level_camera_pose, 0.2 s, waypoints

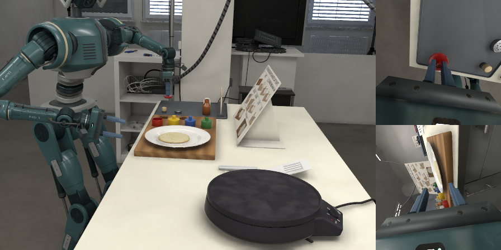R -247 511 1529, 96 24 13, -23 97 -3, 50. L -92 512 2158, 0 100 0, -8 0 -100, 14. Base. Camera 1432, 1 30 95, 100 -3 0
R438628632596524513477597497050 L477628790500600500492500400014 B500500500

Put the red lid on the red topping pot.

R438628632597522513478598498050 L476622769500600500492500400000
